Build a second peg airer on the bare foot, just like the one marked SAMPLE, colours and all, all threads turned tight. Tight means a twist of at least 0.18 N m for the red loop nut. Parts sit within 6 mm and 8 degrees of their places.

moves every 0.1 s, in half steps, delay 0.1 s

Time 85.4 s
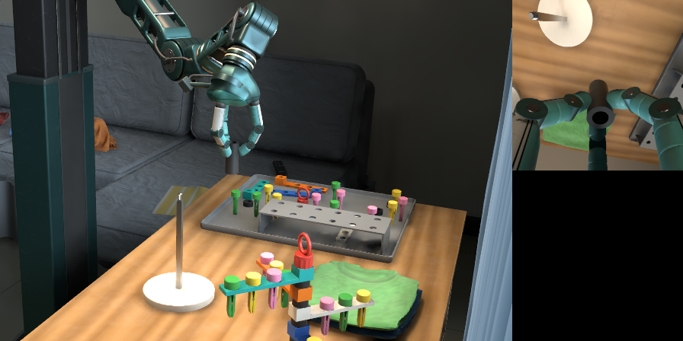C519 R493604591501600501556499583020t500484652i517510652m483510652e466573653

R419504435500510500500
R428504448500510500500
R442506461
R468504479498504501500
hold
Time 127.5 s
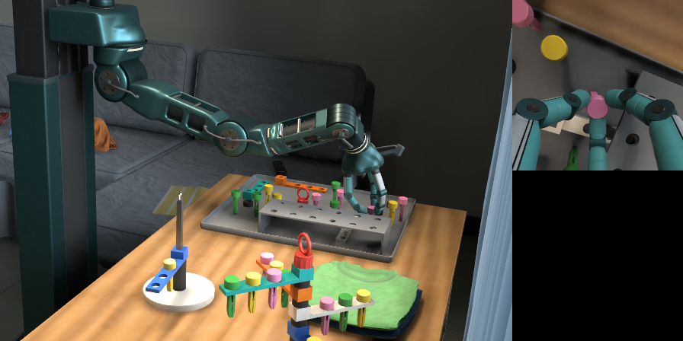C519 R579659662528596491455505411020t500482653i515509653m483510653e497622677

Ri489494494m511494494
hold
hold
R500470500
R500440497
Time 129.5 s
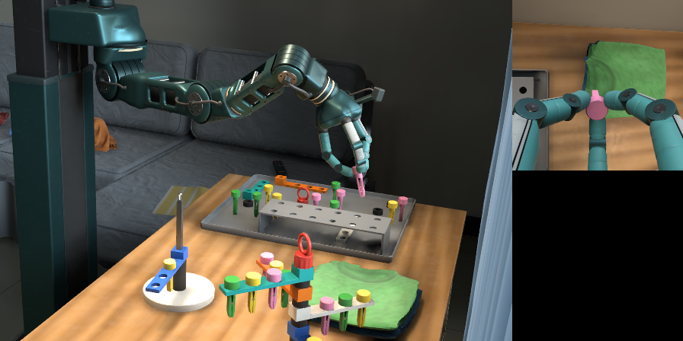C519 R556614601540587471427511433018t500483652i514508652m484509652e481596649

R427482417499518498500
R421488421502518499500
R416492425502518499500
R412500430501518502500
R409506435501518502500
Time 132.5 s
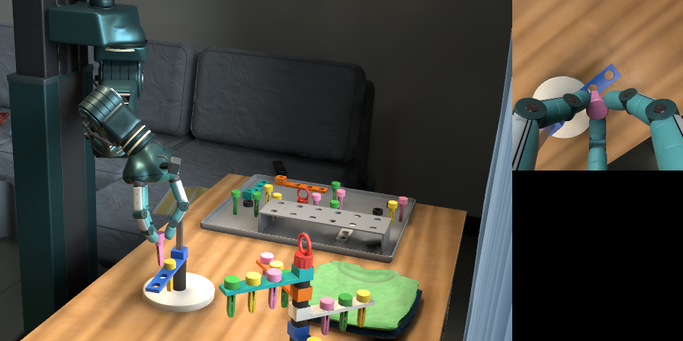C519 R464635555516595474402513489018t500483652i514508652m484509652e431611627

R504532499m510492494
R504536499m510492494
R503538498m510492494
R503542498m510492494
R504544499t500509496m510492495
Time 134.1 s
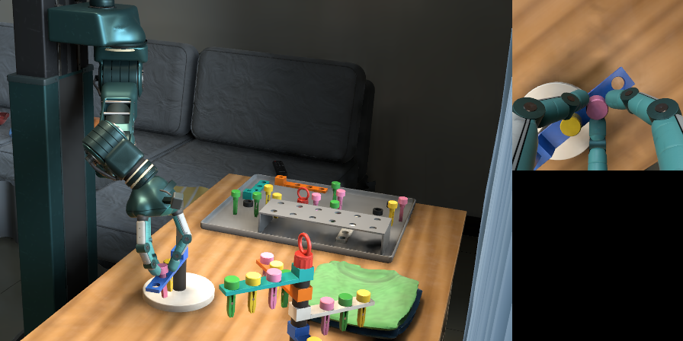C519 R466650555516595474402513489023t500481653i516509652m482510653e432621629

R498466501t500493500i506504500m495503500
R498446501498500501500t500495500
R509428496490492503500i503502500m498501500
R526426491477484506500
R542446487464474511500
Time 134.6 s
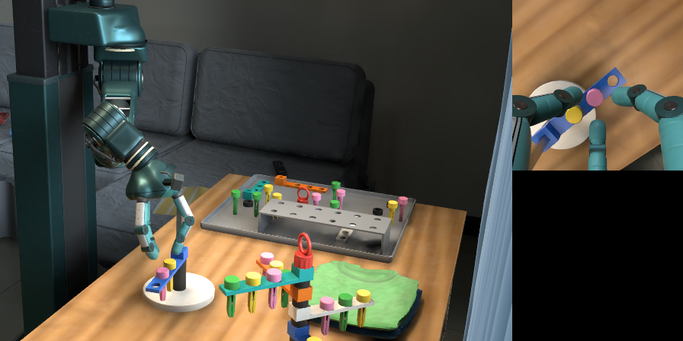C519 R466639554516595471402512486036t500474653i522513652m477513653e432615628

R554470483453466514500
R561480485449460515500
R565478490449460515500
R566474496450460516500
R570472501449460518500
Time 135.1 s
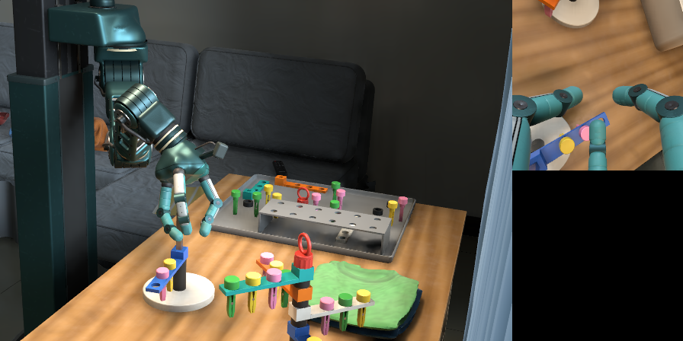C519 R481629550519578441411488456037t500474653i523513652m477513653e441618630

R575470508449460518500
R577468514451458518500
R577468521451458518500
R579468527451458518500
R580470536452458520500
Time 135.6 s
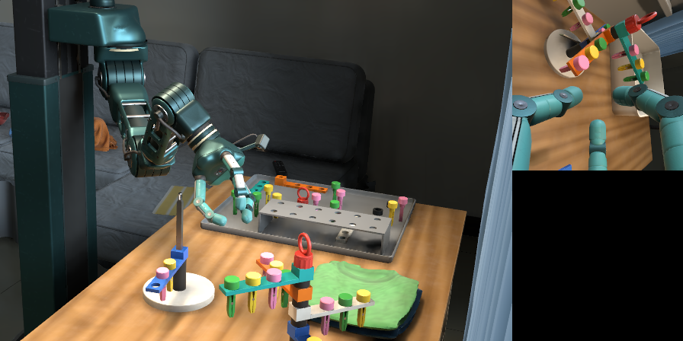C519 R501620552535550421436451441037t500474653i523513652m477513653e451624635

R581470540452458520500
R580474549454456518500
R579476554455456520500
R579478561454456521500
R580484566454456521500
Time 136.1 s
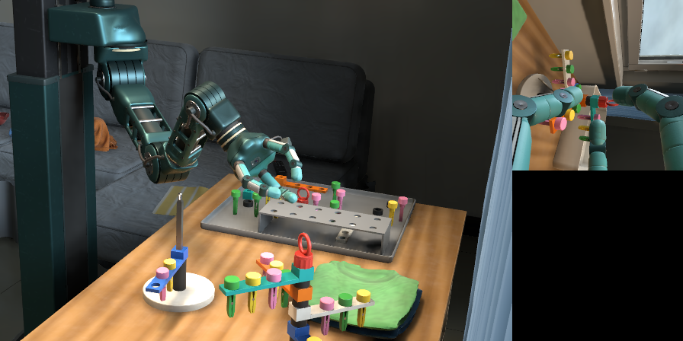C519 R523612563561524424471418451037t500474653i523513652m477513653e460629641

R578490570456456522500
R574490575456456522500
R569496578455456523500
R567502582456454524500
R564508585459454525500
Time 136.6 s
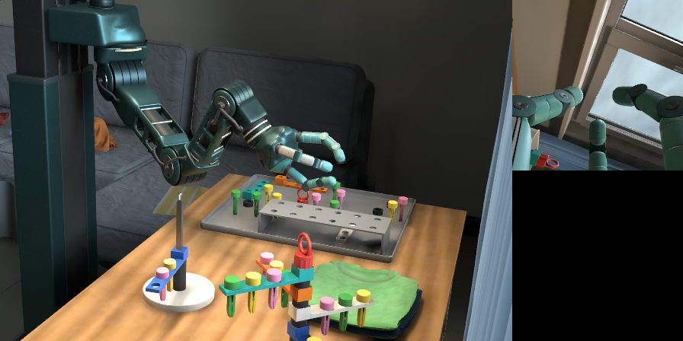C519 R544608583584511447504401485037t500474653i523513652m477513653e469632648

R561510587459454525500
R555516586459454525500
R552522588459454525500
R545526589460454527500
R539530588460454527500
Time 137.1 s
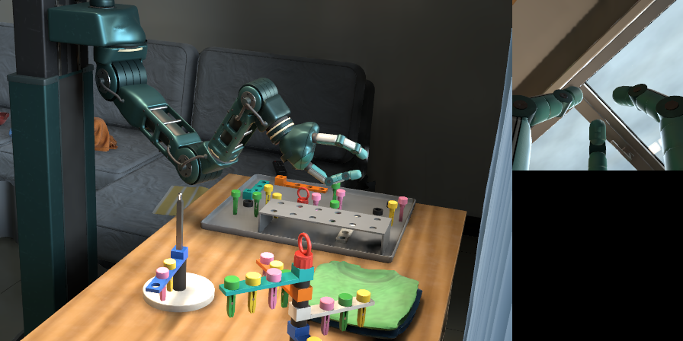C519 R560613607596519481524407529037t500474653i523513652m477513653e477633655

R533534587461454528500
R529538585462452530500
R524538581464452529500
R516540577464452529500
R510542575464452529500
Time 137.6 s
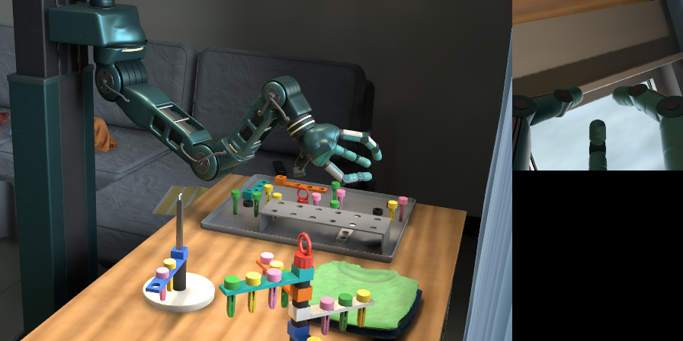C519 R568622631590542512523432569037t500474653i523513652m477513653e484633664

R506542573465452530500
R502542568466452532500
R499540563466452532500
R493538559466452532500
R488536555466452532500
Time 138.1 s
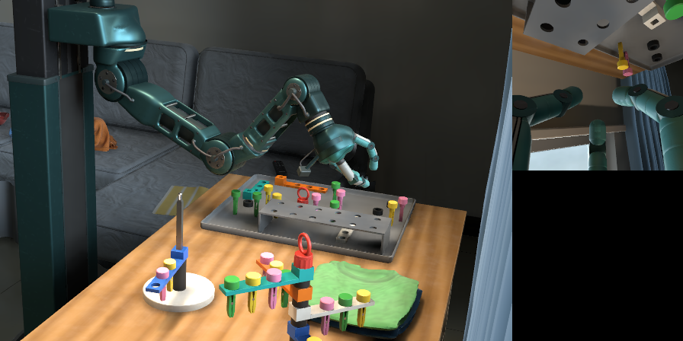C519 R569635650564571528501462593037t500474653i523513652m477513653e490632673

R485534551469452532500
R483532545469452532500
R481528538470450534500
R480522534470450534500
R479516532470450534500
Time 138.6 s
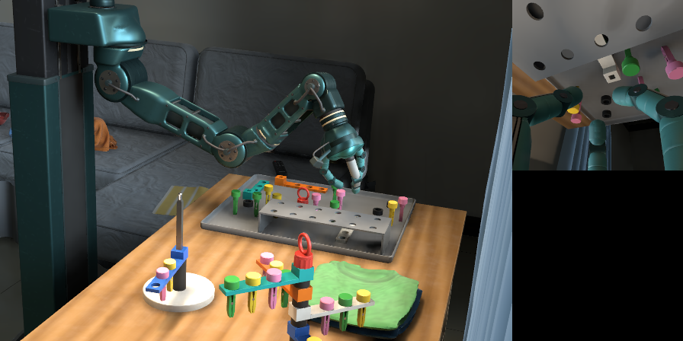C519 R564644662526593525466485593037t500474653i523513652m477513653e496630683

R480512530472452533500
R482508523475458530500
R485506516480466524500
R491502509489480513500
R497500502496494505500
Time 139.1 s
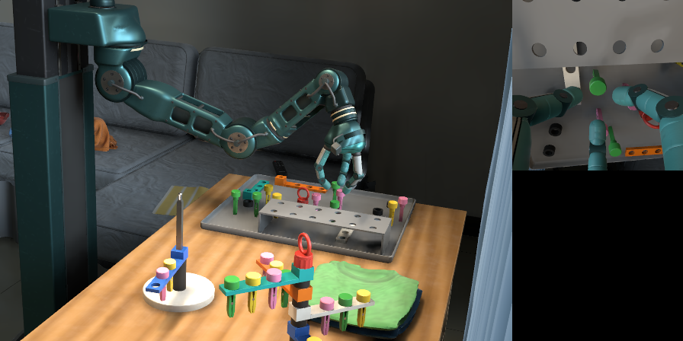C519 R558647669492600505435491575037t500474653i523513652m477513653e500628692

hold
hold
R500522500
R502544499
R502554499
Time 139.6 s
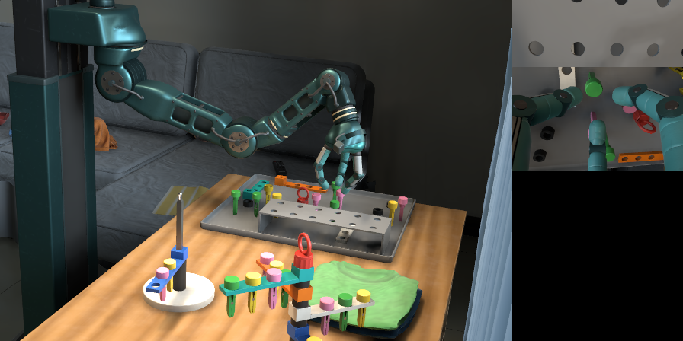C519 R557649669490599503433491573037t500474653i523513652m477513653e500629693

R500550500
R498532501
R500510500
hold
hold
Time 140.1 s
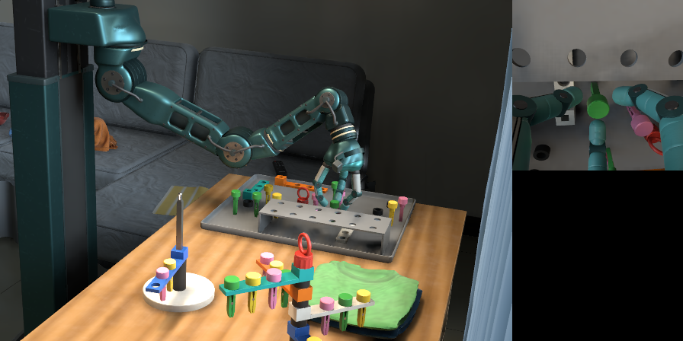C519 R558659669490599503433491573037t500474653i523513652m477513653e497635693

Rt500505500i496498500m505497500
hold
Rt500505500i496498500m505497500
Rt500505500i496497500m505497500
Rt500505500i496498500m505497500
Rt500505500i496497500m505497500
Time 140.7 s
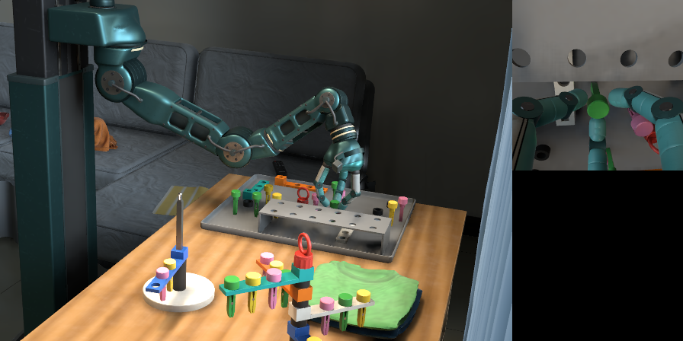C519 R558659669490599503433491573025t500480653i519511652m482510653e497635693

Rt500501500i498499500m503498500
Rt500503498i495497498m505497497
Rt500507496i491495495m509495494
Rt500510495i488493493m512493493
Rt500509496m511494494
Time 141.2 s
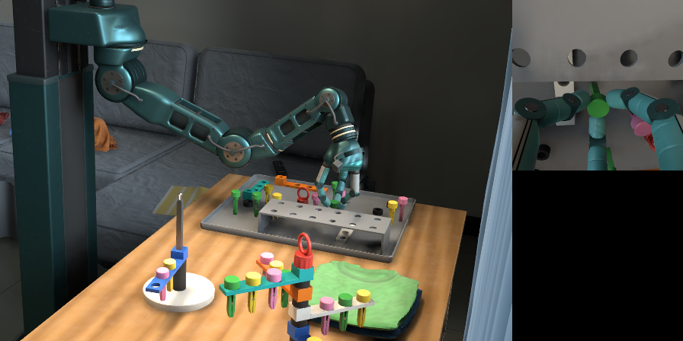C519 R558659669490599503433491573019t500483652i516509653m485508653e497635693

Ri490494495
hold
hold
R500472500
R500440500
R500412500
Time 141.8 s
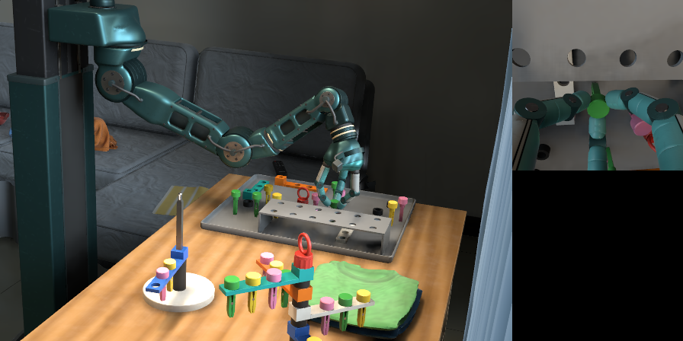C519 R558657669489599503433490573018t500483652i516509652m486508652e498634693

R500404493
R501418464499506498500
R502444432499512496500
R501472406498518494500
R500492394498520494500
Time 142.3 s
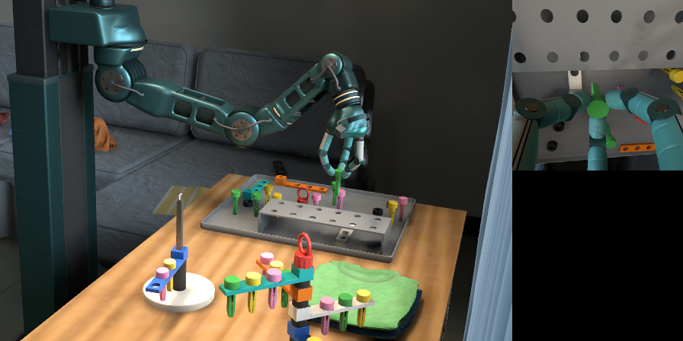C519 R558636662491600503436492576018t500483652i516509652m486508652e502618688

R495500390497520492500
R490500391497518492500
R483500391495518494500
R477500393495520494500
R470500393494520492500
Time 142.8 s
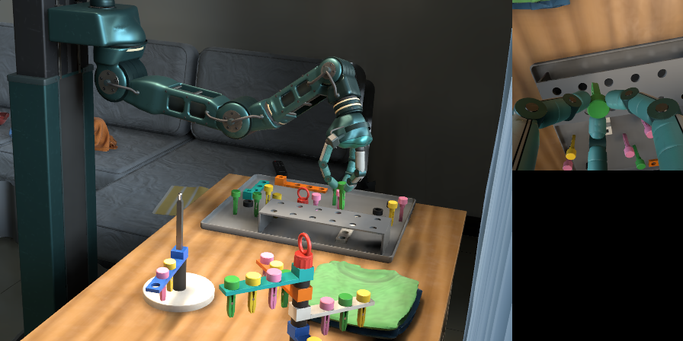C519 R556635633497600502450497587018t500483652i516509652m486508652e498610673

R467500396494520492500
R460500398495520494500
R453500401494518495500
R447500403494518495500
R443500408495518496500
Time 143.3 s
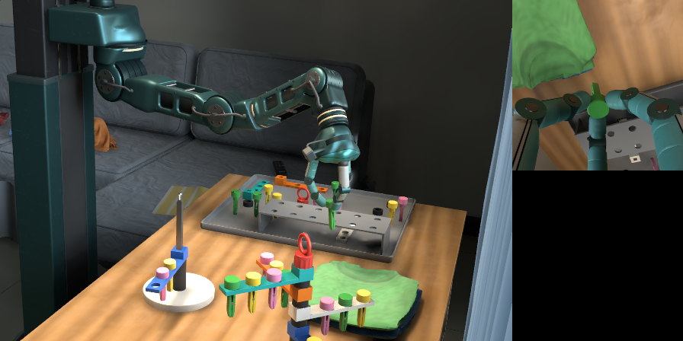C519 R546635605503600498466503594018t500483652i516509652m486508652e490604660

R437500410495520496500
R431500414495520496500
R427498420498518497500
R423500425498518497500
R418500428496518498500
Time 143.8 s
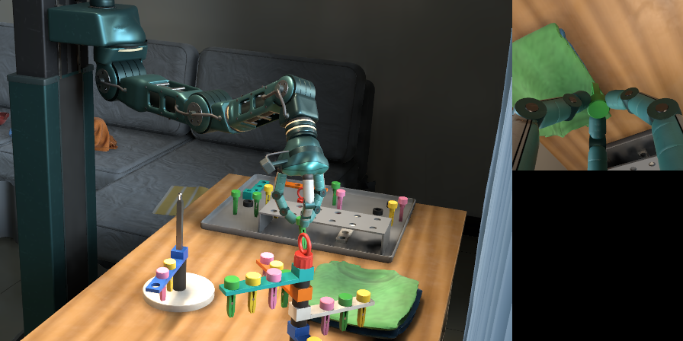C519 R529635582505600494483507598018t500483652i516509652m486508652e480601648

R415502433496520498500
R410500437496520498500
R406500442496518498500
R404500449497518500500
R403502454498518501500
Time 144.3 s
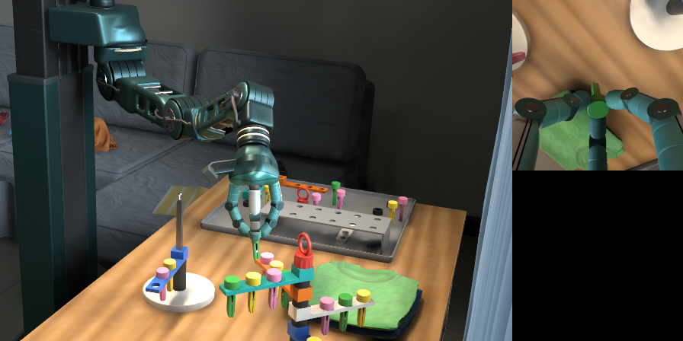C519 R505635564506599490501510599018t500483652i516509652m486508652e468604639

R399500460498518501500
R397500463498520501500
R395500467500520500500i490493495m510493495
R398500472500518500500
R412500480498514501500
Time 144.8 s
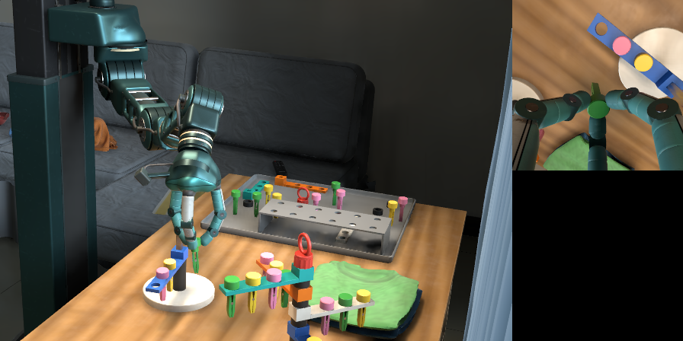C519 R478636553504599488519511598018t500483652i516509652m486508652e455608633

R432500485498512501500
R463500493i490493495m510493495
Ri490493495m510493495
Ri490493495m510493495
Ri490493495m510493495
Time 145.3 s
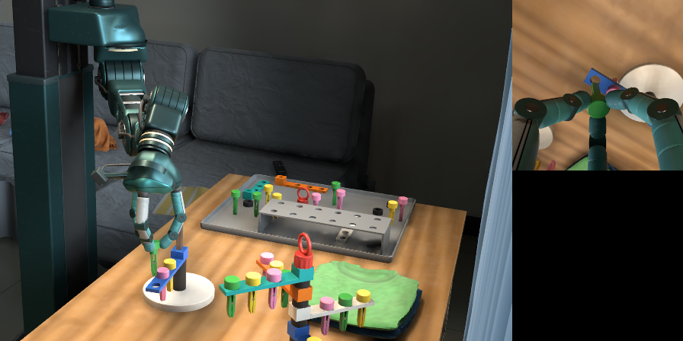C519 R463636550503599487527512596018t500483652i516509652m486508652e448611630

Ri490493494
Ri490493494
R500502497503502500500i490493494m510493494
R502510496507502503500i490493495
R502518496i490493495m510493494
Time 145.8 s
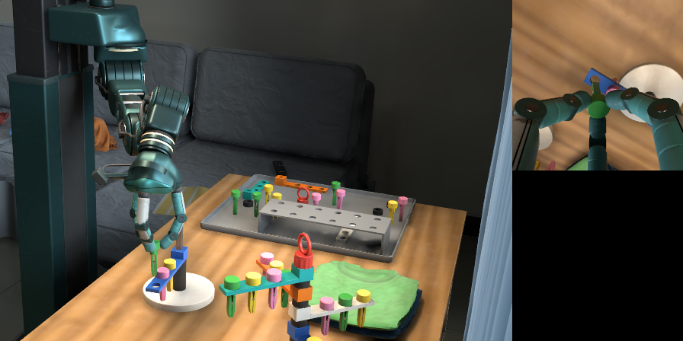C519 R463636550503599488527511596018t500483652i516509652m486508652e448610630

R502524496i490493495m510493495
R501532494i490493495m510493495
R501538492i490493495m510493495
R501544492i490493495m510493495
R503546490i490493495m510493495
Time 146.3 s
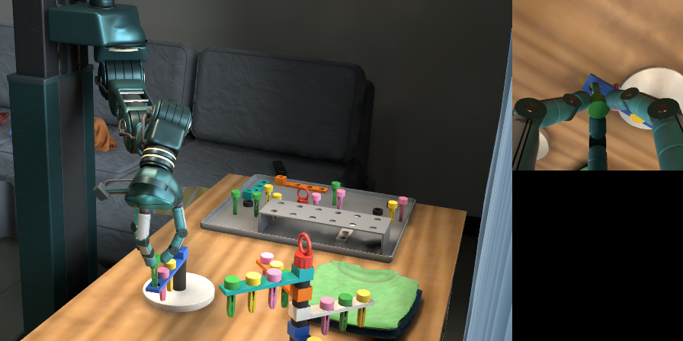C519 R464643548502599490527509596018t500483652i516509652m486508652e448609630

R503538493i490492495m510493495
R500518497i490492495m510493495
Ri490492495m510493495
Ri490492495m510493495
R500500500i490492494m510493494
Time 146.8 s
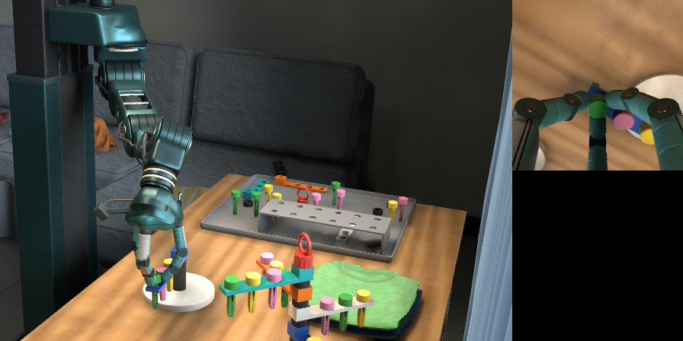C519 R464651547502599490527509596018t500483652i516509652m486508652e448611630

Rt500504498i495496497m505496497
R500502500t500499500i499500500m501500500
Ri501500500m499500500
Rt500499500i501501500m499501500
R500498500t500498500i502501500m498501500
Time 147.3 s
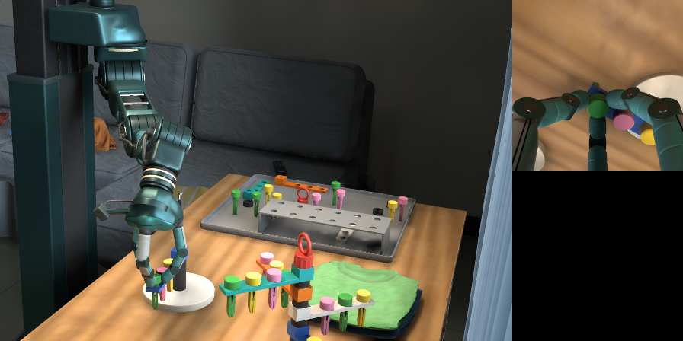C519 R464651547502599490527509596021t500481652i517510652m485509653e448612630

R500494500t500497500i502501500m498501500
R500478503t500492500i507504500m492505500
R499458506t500492500
R521454512500494500500
R561466520500486500500i502501500
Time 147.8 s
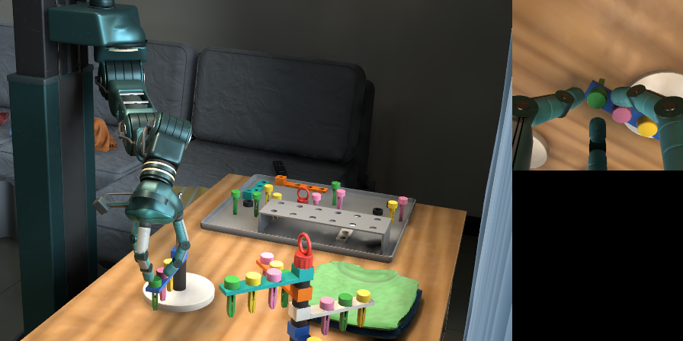C519 R464647547502599490528510596035t500474652i523513652m478513653e448610630

R592484528500480500500
R605498533498476501500
R606504537498476501500
R605506540499476498500
R602506542499476498500
